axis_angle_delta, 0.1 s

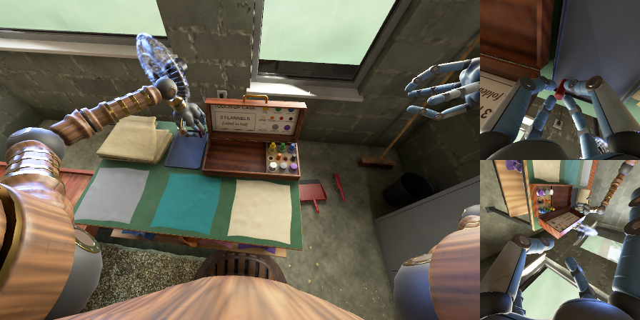R 608 -503 1243, 17 81 -56, 67 33 67, 40, tips 0 -30 179, 146 0 157, 0 30 179, -146 0 157. L 729 257 900, 12 -25 -96, -80 55 -24, 30, tips 0 25 179, 24 0 179, 0 -25 179, -24 0 179. Camera 104 2 1629, 53 4 -85, 7 -100 0

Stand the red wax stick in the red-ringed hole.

right position: 0.0 0.0 0.0; gripper: 4.0; index: 0.0 0.0 0.1; middle: 0.0 0.0 0.0; ring: 0.0 0.0 0.0
left position: 0.0 0.0 0.0; rotation: 0.82 0.09 -0.57 0.2; gripper: 2.0; thumb: 0.0 -0.5 0.0; index: -0.5 0.0 0.0; middle: 0.0 0.5 0.0; ring: 0.4 0.0 0.0
